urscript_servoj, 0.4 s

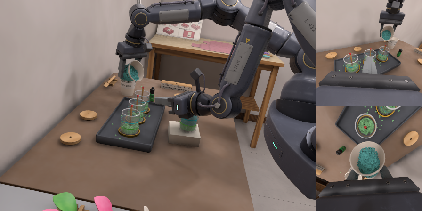R joints 9 65 31 47 -58 75 -119, 685 -220 131, 13 -12 -98, 65 76 -1, 54. L joints -45 66 -34 121 -8 -70 14, 531 -15 126, 84 -48 -27, -50 -87 -1, 0. Torso joints 556. Base. Camera 454 824 462, 9 -92 -39, -98 -14 12
servoj([0.1489, 1.1298, 0.5428, 0.8170, -1.0100, 1.3115, -2.0756]) # right
rq_move(130) # right
servoj([-0.7782, 1.1568, -0.5977, 2.1202, -0.1412, -1.2146, 0.2445]) # left
rq_move(255) # left
set_torso([0.556])
set_base([0.000, 0.000, 0.0000])

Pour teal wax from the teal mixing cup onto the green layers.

servoj([0.1276, 1.0292, 0.4674, 1.1487, -1.2148, 1.1008, -1.7685]) # right
rq_move(137) # right
servoj([-0.7786, 1.1562, -0.5980, 2.1199, -0.1413, -1.2134, 0.2444]) # left
